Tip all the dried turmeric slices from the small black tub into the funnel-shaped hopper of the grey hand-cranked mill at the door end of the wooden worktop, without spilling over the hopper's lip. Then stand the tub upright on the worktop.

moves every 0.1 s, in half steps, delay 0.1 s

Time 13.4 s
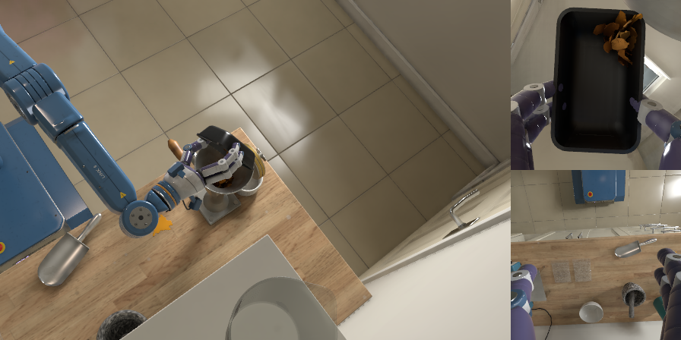C567 R371719321498600503581500559126t500425646i512574647m488574647e312686376 L517747363569500572440555558072t500547645i512457646m488459647e421731385

L475536500532502492500
L472536499531504490500
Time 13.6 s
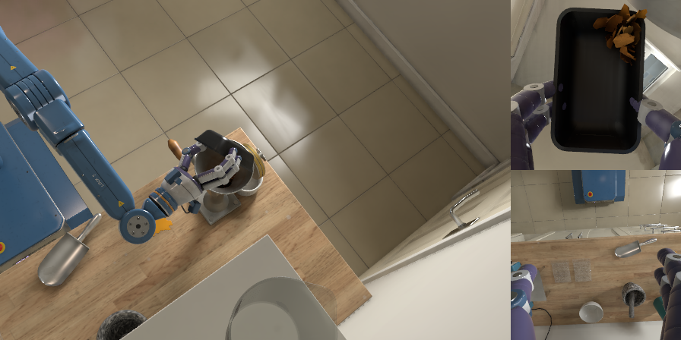C567 R371719321498600503581500559126t500425646i512574647m488574647e312686376 L516748361569490572443553563072t500547645i512457646m488459647e421734383

L472538499533504489500
L475540500534502491500
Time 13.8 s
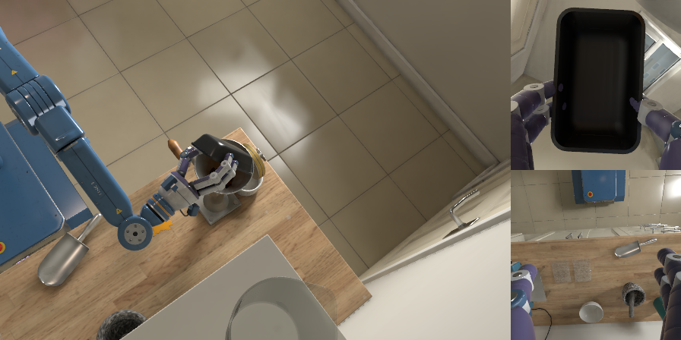C567 R371719321498600503581500559126t500425646i512574647m488574647e312686376 L515749359569480570447551568072t500547645i512457646m488459647e420737382

L477544499534502491500
L478542501534502491500
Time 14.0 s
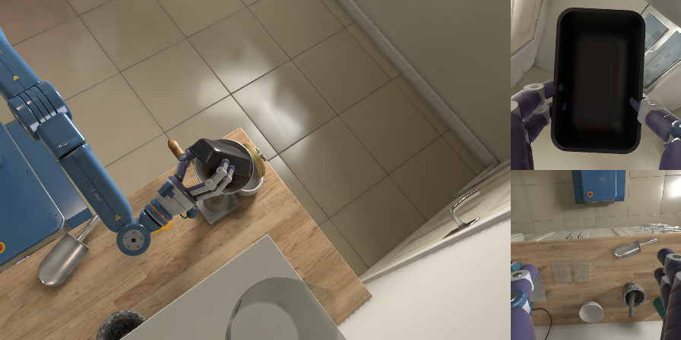C567 R371719321498600503581500559126t500425646i512574647m488574647e312686376 L513750357568469567450547572072t500547645i512457646m488459647e421741381

L480538504528502494500
L480534509523502497500
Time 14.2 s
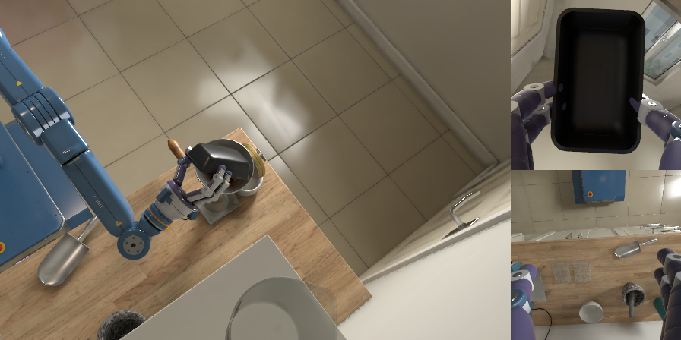C567 R371719321498600503581500559126t500425646i512574647m488574647e312686376 L512752355566459563453543577072t500547645i512457646m488459647e421746380

hold
hold
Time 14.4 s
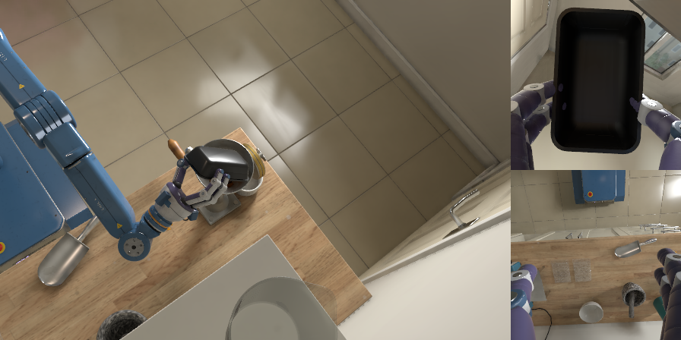C567 R371719321498600504581500559126t500425646i512574647m488574647e312686376 L512753354565454561454541579072t500547645i512457646m488459647e422748380

hold
hold
